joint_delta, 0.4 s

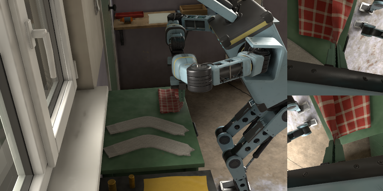R joints 117 37 -94 128 84 -86 7, 379 -116 185, 1 2 -100, 99 -10 1, 3. L joints 125 37 -103 127 87 -78 -2, 385 123 184, 0 -2 -100, -100 2 0, 2. Torso joints 373. Base. Camera 568 1636 1058, 0 -87 -49, -100 3 -6

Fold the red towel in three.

R484483488367491525386503 L476473493371501516399498 T502 B500500500
